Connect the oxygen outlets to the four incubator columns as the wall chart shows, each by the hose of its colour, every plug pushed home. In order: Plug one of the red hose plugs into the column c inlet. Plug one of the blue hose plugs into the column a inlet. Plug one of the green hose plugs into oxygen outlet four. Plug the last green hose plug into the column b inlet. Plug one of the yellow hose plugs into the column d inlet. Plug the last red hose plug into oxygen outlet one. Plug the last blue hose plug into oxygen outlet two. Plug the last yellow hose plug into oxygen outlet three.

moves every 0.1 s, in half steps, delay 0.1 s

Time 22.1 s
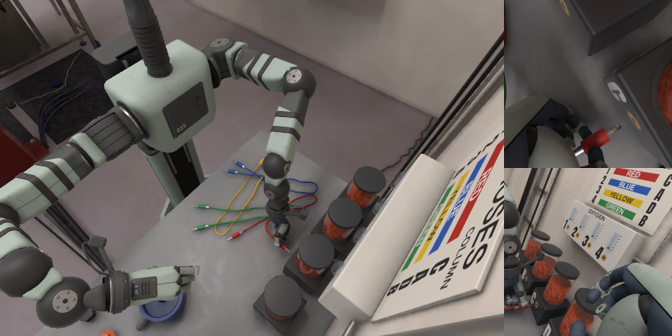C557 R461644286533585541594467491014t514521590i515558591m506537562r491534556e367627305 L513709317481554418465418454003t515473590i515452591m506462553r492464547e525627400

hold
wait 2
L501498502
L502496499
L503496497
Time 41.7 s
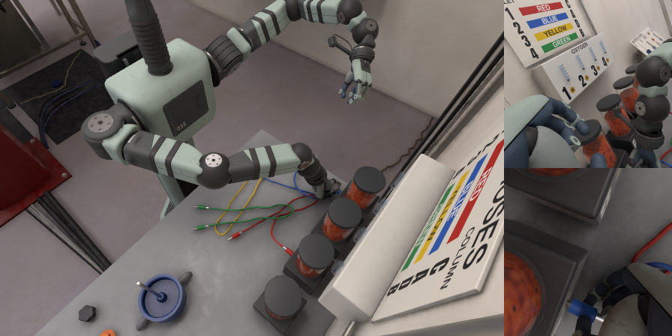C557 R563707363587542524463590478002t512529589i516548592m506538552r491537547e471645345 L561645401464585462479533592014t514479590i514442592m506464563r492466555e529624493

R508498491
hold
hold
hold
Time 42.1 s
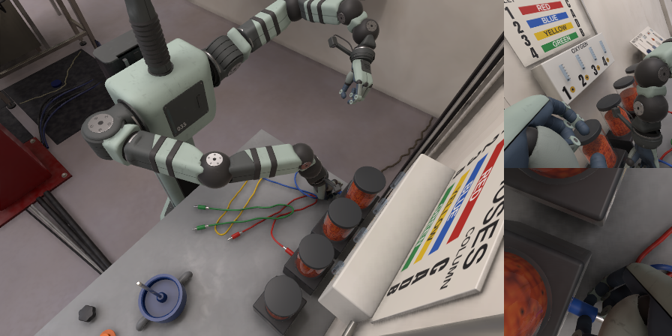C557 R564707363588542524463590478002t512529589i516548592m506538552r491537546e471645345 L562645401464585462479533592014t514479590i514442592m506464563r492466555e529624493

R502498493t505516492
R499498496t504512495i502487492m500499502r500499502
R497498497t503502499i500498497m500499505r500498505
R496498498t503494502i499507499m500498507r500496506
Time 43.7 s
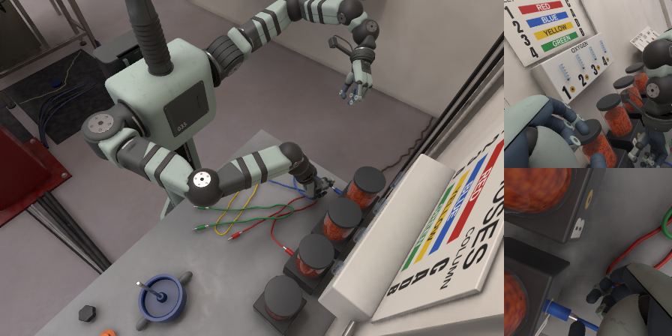C557 R554701361588542523463590477014t514521591i514558591m506537562r492534556e465644332 L562645401464585462479533592014t514479590i514442592m506464563r492466555e529624493

hold
hold
R491496502498492501500
R484494503494484505500
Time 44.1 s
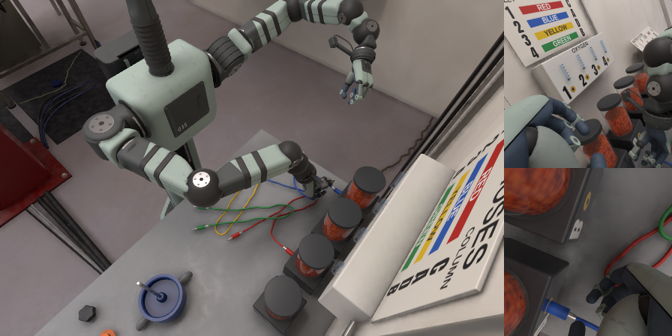C557 R554701362587542525463590476014t514521591i514558591m506537562r492533556e465643332 L562645401464585462479533592014t514479590i514442592m506464563r492466555e529624493

R473488505488470511500
R464482510482456516500
R455482510475444517500
R450482509472436517500
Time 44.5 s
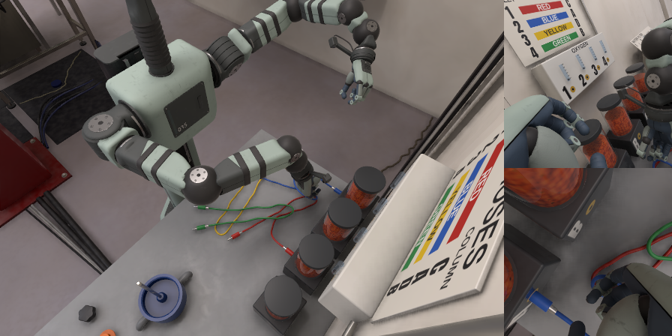C557 R547698364572555543465582454014t514521591i514558591m506537562r492533556e465637332 L562645401464585462479533592014t514479590i514442592m506464563r492466555e529624493

R447484506469434514500e495442504
R446488502468434512500e494428508
R445490498465434509500
R445490498466434503500
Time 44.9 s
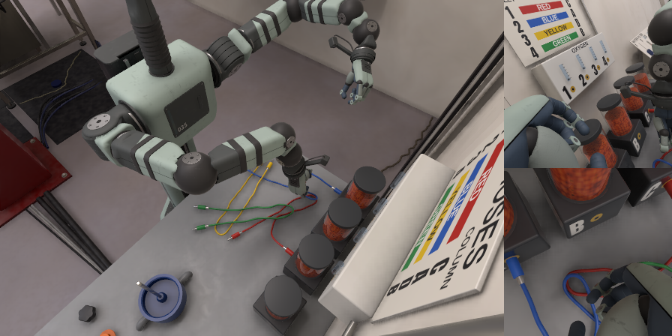C557 R535696365542571556489565425014t514521591i514558591m506537562r492533556e463624332 L562645401464585462479533592014t514479590i514442592m506464563r492466555e529624493

R441492496466434498500
R438494496465434493500
R437496494467434489500
R435496493468434485500
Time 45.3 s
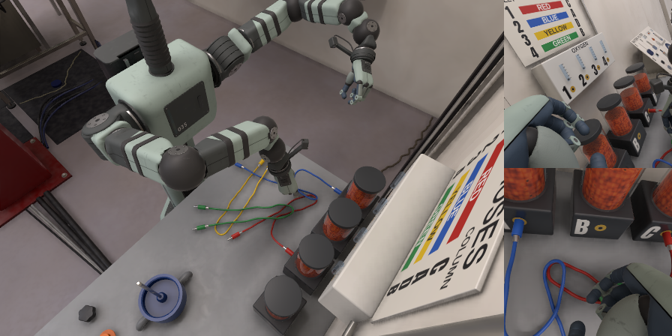C557 R522695364519584551531544416014t514521591i514558591m506537562r492533556e457616327 L562645401464585462479533592014t514479590i514442592m506464563r492466555e529624493

R434496491473434481500
R432498493475434477500e447494446
R431500491478434474500e436508436
R431502488482432476500
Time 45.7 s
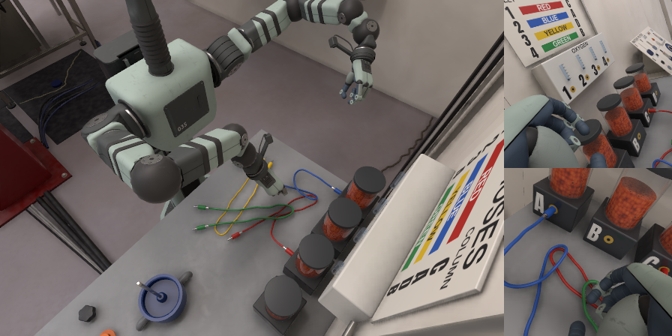C557 R508695362510591540574520436014t514521591i514558591m506537562r492533556e445614316 L562645401464585462479533592014t514479590i514442592m506464563r492466555e529624493

R431504486486430478500
R430506484491430481500
R430508484497428487500
R432508483499424490500
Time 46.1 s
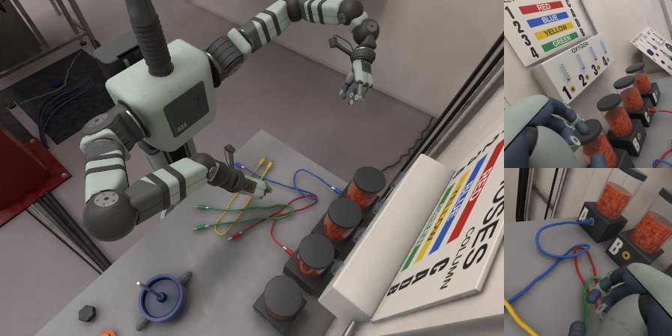C557 R494697359503593537598505480014t514521591i514558591m506537562r492533556e423622301 L562645400464585462479533592014t514479590i514442592m506464563r492466555e529624493

R434508483501424492500
R437510483503424495500e428532481
R441512485503424497500
R444512485503422500500
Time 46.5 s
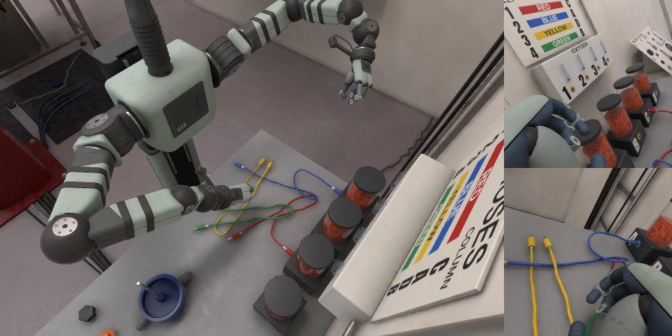C557 R480699355487592536594500534014t514521591i514558591m506537562r492533556e407628296 L562645401464585462479533592014t514479590i514442592m506464563r492466555e529624493

R447514485501422502500
R450516485503424503500
R454518487501424504500
R455518489500424503500
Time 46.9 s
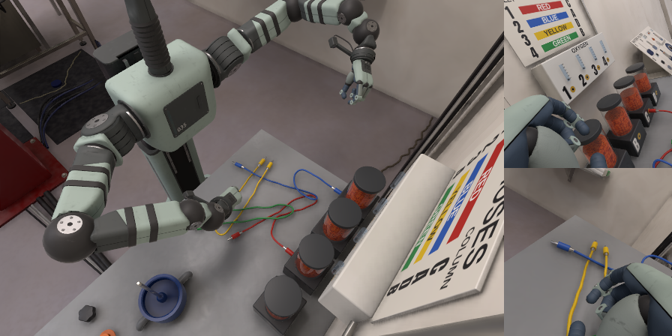C557 R469702352468591525561500579014t514521591i514558591m506537562r492533556e413625298 L562645400464585462479533592014t514479590i514442592m506464563r492466555e529624493

R458522492500432503500e568486520
R461526492500442503500
R469526492501458502500
R478518493501474502500
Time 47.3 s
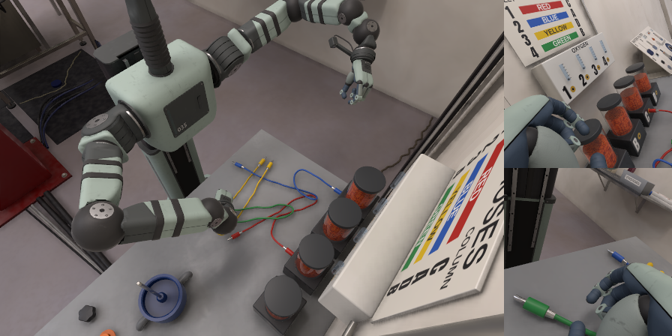C557 R461707350460591510523499597014t514521591i514558591m506537562r492533556e425622302 L562645401464585462479533592014t514479590i514442592m506464563r492466555e529624493

R486510496500488500500
R493504498500496500500
R497500500
hold
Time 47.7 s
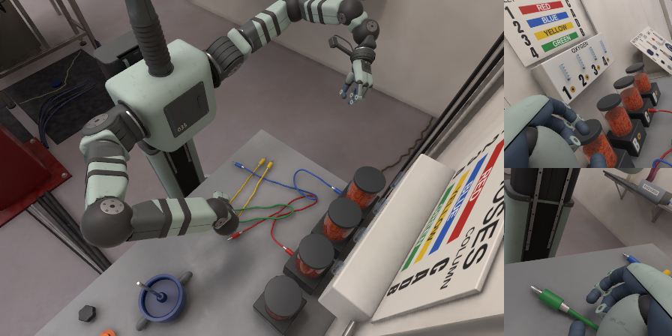C557 R460709349459591508518499598014t514521591i514558591m506537562r492533556e427622302 L562645401464585462479533592014t514479590i514442592m506464563r492466555e529624493

hold
hold
R498500501
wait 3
R493502504
R487506506500498500500
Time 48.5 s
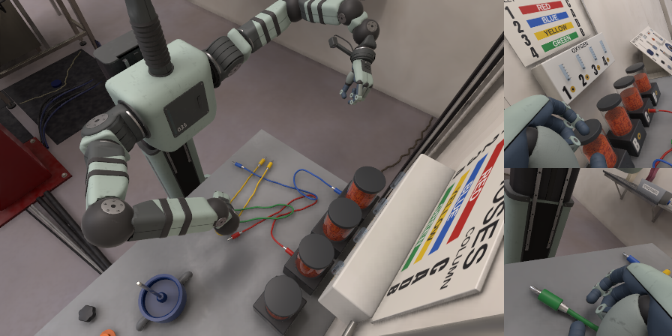C557 R460709350459591508518499598014t514521591i514558591m506537562r492533556e427622302 L562645401464585462479533592014t514479590i514442592m506464563r492466555e529624493

R478512509500496500500
R474516512497496500500
R469520514497496500500
R471522512
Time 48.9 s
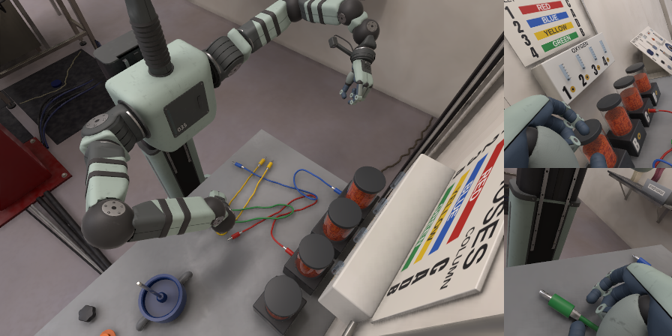C557 R455712352458591506515501599014t514521591i514558591m506537562r492533556e427624302 L562645401464585462479533592014t514479590i514442592m506464563r492466555e529624493

R478522509
R487518503
R493512501502498499500
R494508500
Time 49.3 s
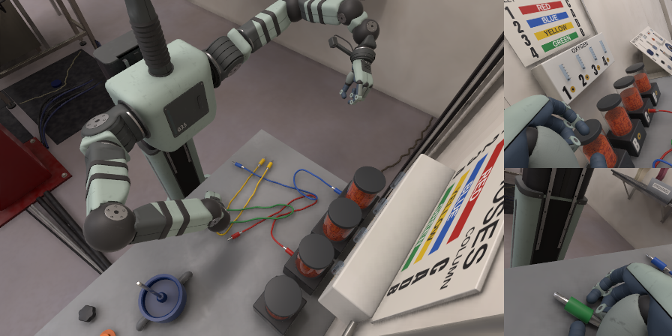C557 R452716353458591506514500599014t514521590i514558591m506537562r492533556e427626302 L562645401464585462479533592014t514479590i514442592m506464563r492466555e529624493

R496504501500500500500
hold
hold
hold
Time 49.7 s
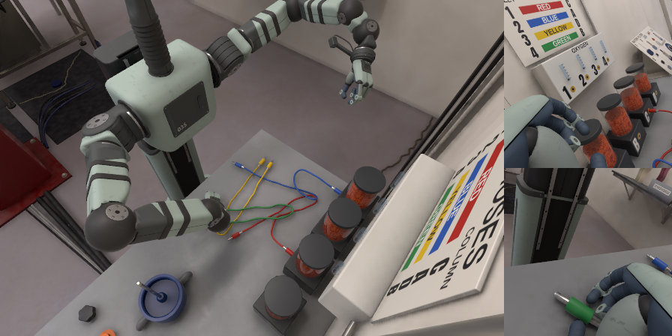C557 R452716353458591506514500599014t515521590i514557591m506537562r492533556e427626302 L562645401464585462479533592014t514479590i514442592m506464563r492466555e529624493

R494502500t500504501i500497501
Rt500505500i500496500
Ri500496500
Ri501495500
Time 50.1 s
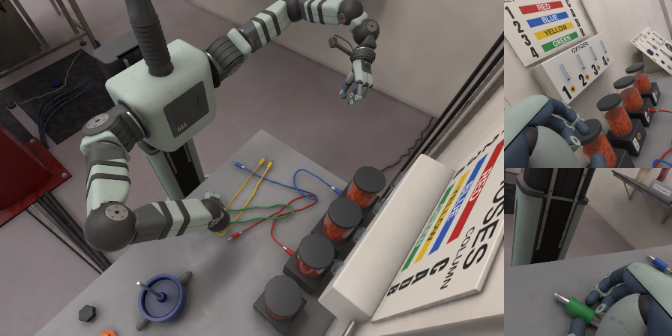C557 R452716353458591506514500599009t515524590i515554591m506537562r492533556e427626301 L562645401464585462479533592014t514479590i514442592m506464563r492466555e529624493

Rt499498500
R497500500t499497500i500496500
Ri500496500
Ri500496501
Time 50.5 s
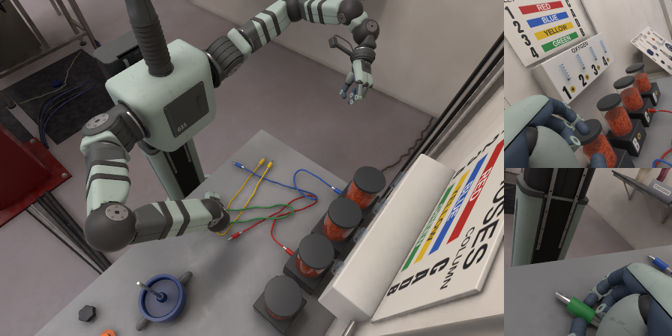C557 R452716353458591506514500599008t515523590i515549591m506537562r492533556e427626301 L562645401464585462479533592014t514479590i514442592m506464563r492466555e529624493

Ri501496501
Ri501495500
Rt500503500i500497499
Rt501510497i501492495m500500498r500500498
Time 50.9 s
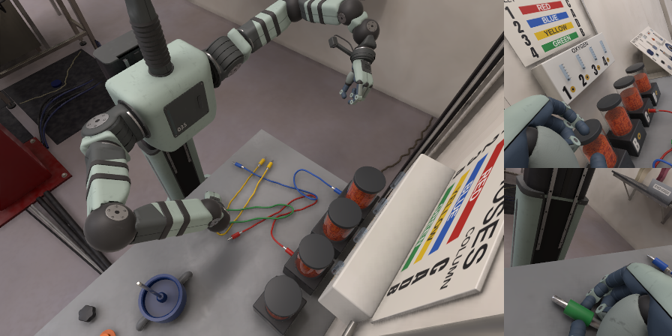C557 R452716353458591506514500599007t514522590i516545592m506537562r492533556e427626301 L562645401464585462479533592014t514479590i514442592m506464563r492466555e529624493

R497498500t502517493i503487490m500500497
R497494500t502518491i504484488r500500497
R496486501t501513494i503487492m500500497
R496478501t501508497i502491495r500500498
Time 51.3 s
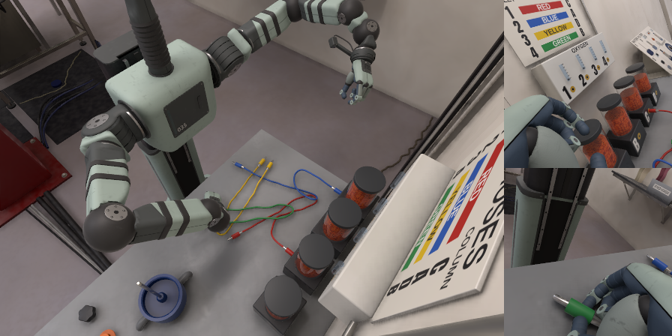C557 R452715353458591506514500599003t515526590i516546592m506537559r492533553e427625301 L562645401464585462479533592014t514479590i514442592m506464563r492466555e529624493

R497474500t501507497m500500497r500500498
R497472500i502491495r500500498
R497480500m500500497r500500498
hold
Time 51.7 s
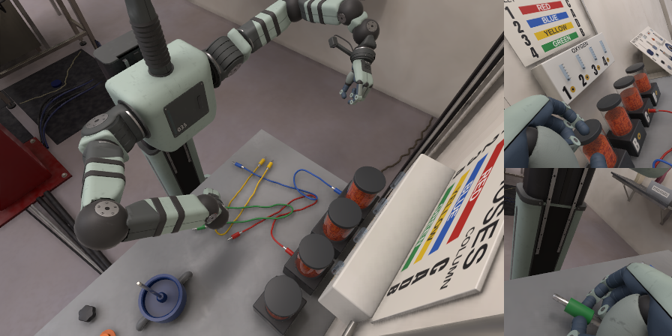C557 R452710353458591506514500599004t515526590i516546593m506537556r492534550e424622302 L562645401464585462479533592014t514479590i514442592m506464563r492466555e529624493

Rm500500498r500501498
hold
Rm500501498r500501498
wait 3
Rr500501499
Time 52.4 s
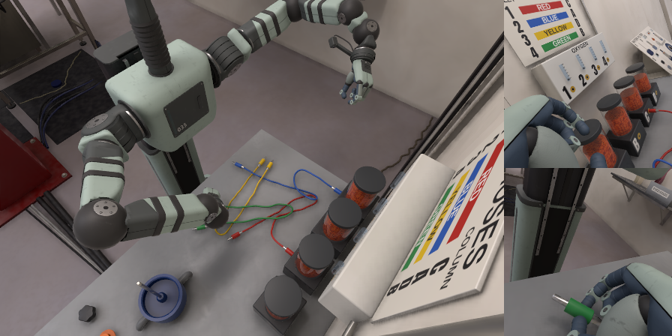C557 R452710353458591506514500599004t515526590i516546593m506538553r492535547e424622302 L562645401464585462479533592014t514479590i514442592m506464563r492466555e529624493

hold
R499496498500502500500
R500488497500510500500
R502474496500522500500e460500487
R506454492500536500500e434498483
